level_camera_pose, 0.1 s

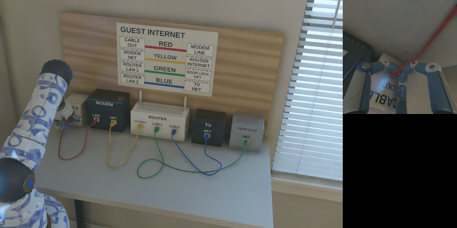R -415 817 1425, 10 83 55, -99 1 17, 7, tips 0 -13 132, 8 8 131, -3 9 131. Base. Camera 848, 2 47 88, 100 -4 0
R396704606510583555401501517007t500500500i500500500m500500500 B500500500

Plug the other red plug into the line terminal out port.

R397703607511581557401502517000t500514491i485488487m510486487
